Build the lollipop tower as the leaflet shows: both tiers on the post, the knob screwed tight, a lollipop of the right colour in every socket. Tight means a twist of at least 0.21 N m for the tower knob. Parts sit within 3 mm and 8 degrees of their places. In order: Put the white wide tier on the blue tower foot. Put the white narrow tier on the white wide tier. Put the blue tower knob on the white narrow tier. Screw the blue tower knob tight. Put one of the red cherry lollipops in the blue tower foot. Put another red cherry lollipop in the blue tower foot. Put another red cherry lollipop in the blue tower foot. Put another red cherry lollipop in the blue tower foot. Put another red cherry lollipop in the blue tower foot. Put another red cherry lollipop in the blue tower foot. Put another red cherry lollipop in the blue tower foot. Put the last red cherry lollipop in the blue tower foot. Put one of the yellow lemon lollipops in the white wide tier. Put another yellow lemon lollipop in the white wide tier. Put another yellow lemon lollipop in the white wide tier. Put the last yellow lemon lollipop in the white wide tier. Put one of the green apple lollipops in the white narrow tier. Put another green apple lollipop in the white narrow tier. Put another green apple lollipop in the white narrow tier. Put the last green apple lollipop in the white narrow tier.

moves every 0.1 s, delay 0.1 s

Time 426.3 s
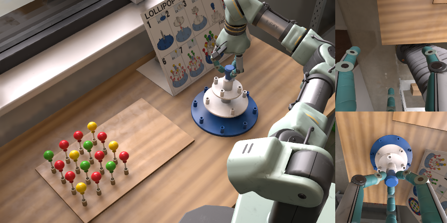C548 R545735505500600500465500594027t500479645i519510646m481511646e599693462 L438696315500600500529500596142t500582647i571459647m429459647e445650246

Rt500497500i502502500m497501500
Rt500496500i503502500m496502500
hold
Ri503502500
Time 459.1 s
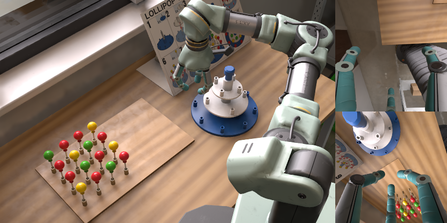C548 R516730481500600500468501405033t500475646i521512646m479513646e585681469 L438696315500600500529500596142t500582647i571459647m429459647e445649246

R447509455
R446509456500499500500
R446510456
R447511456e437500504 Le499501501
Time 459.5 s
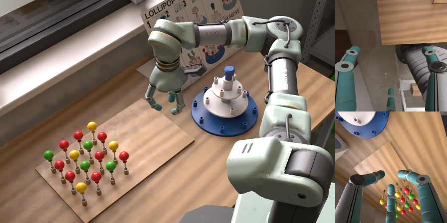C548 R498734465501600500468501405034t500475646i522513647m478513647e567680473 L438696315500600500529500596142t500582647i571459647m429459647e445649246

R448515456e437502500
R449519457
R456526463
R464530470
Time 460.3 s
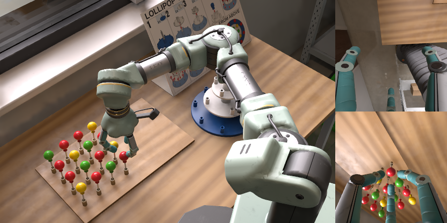C548 R470749441501600501468501405034t500475646i522513647m478513647e533685470 L438696315500600500529500596142t500582647i571459647m429459647e445649246

hold
R501499499
hold
hold
hold
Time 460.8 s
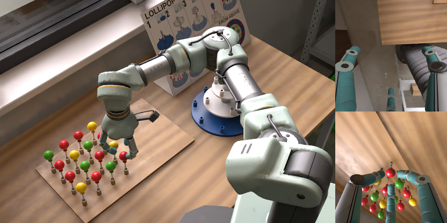C548 R470750441501600500469501405034t500475646i522513647m478513647e533686470 L438696315500600500529500596142t500582647i571459647m429459647e445649246

R501505500
R501512501
R501516501
R501516500
R500512499500500501500
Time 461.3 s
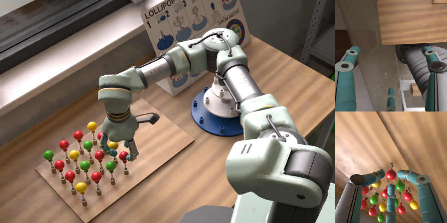C548 R470754441501600500469500405034t500475646i522513647m478513647e533688470 L438696314500600500529500596142t500582647i571459647m429459647e445649246

R501508499t500503501i496497500m504497500
R501504499t500504501i495497500m505497500
Rt500505500i495497499m505497499
R501500499t500506500i495497500m506497500
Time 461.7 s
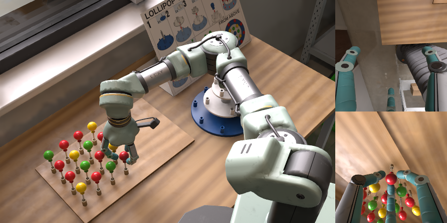C548 R470758441500600500468500405028t500478647i519511647m481511647e534690470 L438696315500600500529500596142t500582647i571459647m429459647e445649246

Rt500503499i496498499m504498499
Rt500505497i493496496m507496496
Rt500508496i489493494m511494494
Ri489494494
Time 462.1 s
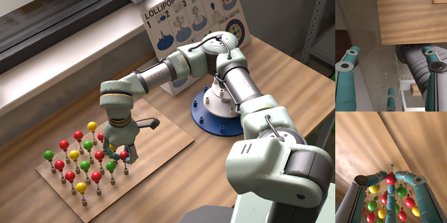C548 R470758441500600500468500405021t500481647i516509647m484509647e534690470 L438696315500600500529500596142t500582647i571459647m429459647e445649246

R501497499
R501485499
R502471500
R509459504
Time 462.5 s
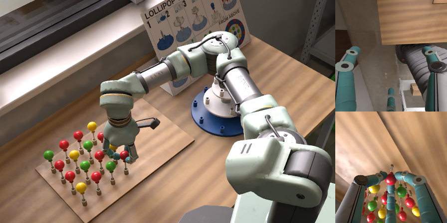C548 R470757441500600500468500405020t500482646i515509646m485509646e534689470 L438696315500600500529500596142t500582647i571459647m429459647e445649246

R520454510
R535456519
R546462527500501500500
R554471532500503500500
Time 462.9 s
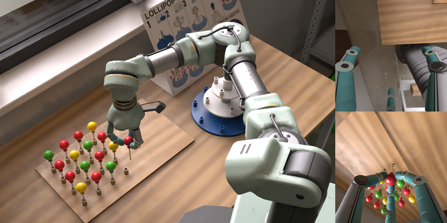C548 R475743445500600500469500405020t500482646i515509646m485509646e541683472 L438696314500600500529500596142t500582647i571459647m429459647e445649246

R557477533500504499500
R559482534500504499500
R560484534500504499500
R560486535500504499500
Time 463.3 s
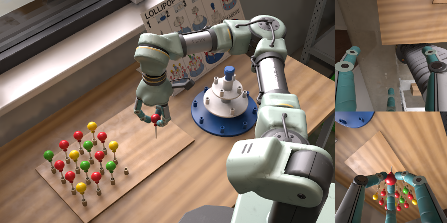C548 R494734457500600500465500406020t500482646i515509646m485509646e563680473 L438696315500600500529500596142t500582647i571459647m429459647e445649246

R560487534500504500500
R560487535500504500500
R560487535500505500500
R560487535500505499500e544503482
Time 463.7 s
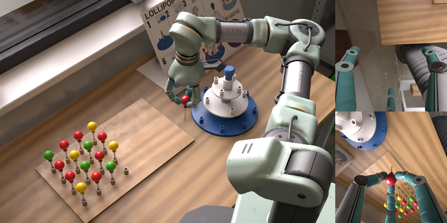C548 R514730470499600500461499408020t500482646i515509646m485509646e585680469 L438696315500600500529500596142t500582647i571459647m429459647e445649246

R560487534500505499500e541502481
R559487535501504499500e535501481
R559487536501504499500m509493495e531498483
R557487539501504499500
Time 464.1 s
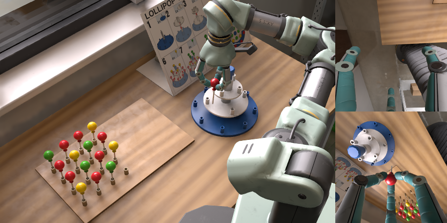C548 R535726484500600499455499411020t500482646i515509646m485509646e601681462 L438696315500600500529500596142t500582647i571459647m429459647e445649246

R553487543500504500500
R548487547500504500500
R541490550501504500500
R533500547501504499500
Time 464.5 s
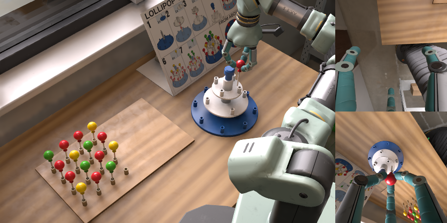C548 R553722499499600499451499413020t500482646i515509646m484508646e608678458 L438696315500600500529500596142t500582647i571459647m429459647e445649246

R525514541
R518533532e489512508
R512550524e492519507
R507560514e494523504 Le500500502
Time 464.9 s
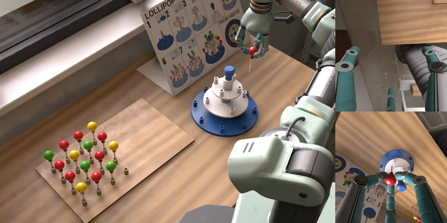C548 R563726515500600499448499415020t500482646i515509646m484508646e605677460 L438696315500600500529500596142t500582647i571459647m429459647e445649246

R505560508501501500500
R502546502
R501529500i491494495m510495495
R500513498
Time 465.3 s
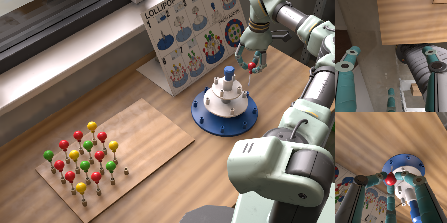C548 R565746520500600499447500415020t500482646i515509646m484508646e603684461 L438696315500600500529500596142t500582647i571459647m429459647e445649246

hold
hold
hold
hold
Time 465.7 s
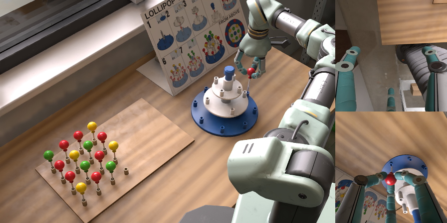C548 R565750519500600500447500415020t500482646i515508646m484509646e603685461 L438696315500600500529500596142t500582647i571459647m429459647e445649245

R501502499503500500500
R502505498505500501500
R502510497
R502513497
R501515499501500500500
